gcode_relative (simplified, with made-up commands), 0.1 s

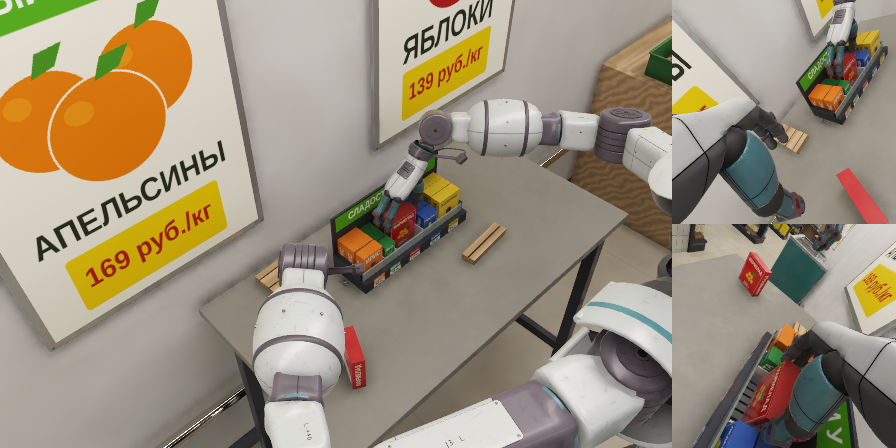R 755 -79 129, 9 1 -100, 0 100 1, 92, tips 22 3 153, 33 115 154, 9 116 155. L 621 327 261, 0 -1 -100, -88 48 0, 82, tips 22 -6 153, 34 -109 155, 9 -110 154. Base. Camera -105 829 1338, 55 -44 -70, -66 -75 -5

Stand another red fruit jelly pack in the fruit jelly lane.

T1 G91 G1 X2.6 Y0.2 Z-1.4 A0.0 B-0.2 C0.0 S77.8
T2 G91 G1 X0.0 Y0.0 Z0.0 A0.0 B0.0 C0.0 S82.7
